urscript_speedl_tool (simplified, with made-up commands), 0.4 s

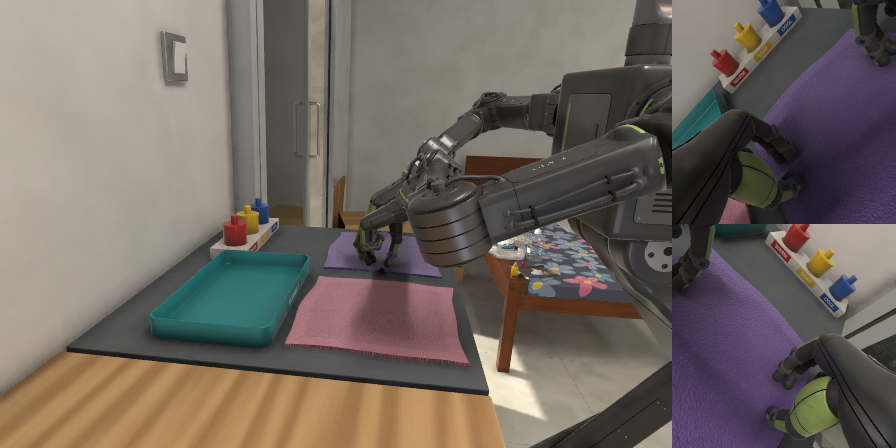R 127 328 1068, -2 100 1, -100 -2 -3, 27, tips 15 24 125, 24 67 126, 6 65 126, -10 40 66, -22 39 59. L 96 328 885, -1 100 1, 93 1 -37, 20, tips 15 -29 125, 24 -63 126, 7 -67 127, -10 -40 66, -21 -39 60. Base. Camera 346, 1 28 96, 100 -2 0

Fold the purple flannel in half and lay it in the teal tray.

right: speedl(in_tool([0.001, 0.002, -0.003, 0.00, 0.00, 0.00]), a=5)
right: rq_move(255)
right: set_thumb([0.007, 0.068, -0.024])
right: set_index([-0.005, -0.039, -0.011])
right: set_middle([-0.002, -0.035, -0.012])
right: set_ring([0.000, 0.001, -0.010])
right: set_little([0.002, 0.000, -0.007])
left: speedl(in_tool([0.000, 0.000, -0.003, 0.00, 0.00, 0.00]), a=5)
left: rq_move(255)
left: set_thumb([0.005, -0.064, -0.025])
left: set_index([-0.005, 0.039, -0.012])
left: set_middle([-0.004, 0.037, -0.012])
left: set_ring([0.001, 0.000, -0.013])
left: set_little([0.003, -0.003, -0.010])
set_base([0.000, 0.000, 0.000])
